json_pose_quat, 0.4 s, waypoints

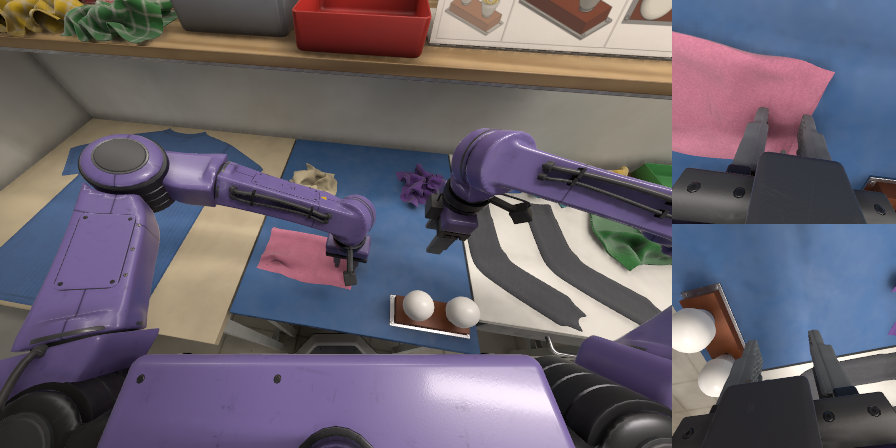R 355 -210 148, 0 0 -100, 98 -19 0, 50. L 352 -27 14, 1 1 -100, -20 -98 -1, 33. Base. Head 0 57. Camera 119 -1 566, 54 0 -84, 0 -100 0
{"right": {"position": [0.355, -0.210, 0.148], "rotation": [0.002, 0.772, 0.636, 0.000], "gripper": 0.050}, "left": {"position": [0.352, -0.027, 0.014], "rotation": [0.007, -0.995, 0.098, -0.002], "gripper": 0.033}, "base": [0.000, 0.000, 0.000], "head": [0.000, 1.001]}

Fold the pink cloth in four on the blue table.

{"right": {"rotation": [0.001, 0.775, 0.632, -0.002]}, "left": {"position": [0.353, -0.021, 0.011], "rotation": [0.006, -0.995, 0.101, -0.002], "gripper": 0.027}, "head": [0.002, 1.002]}
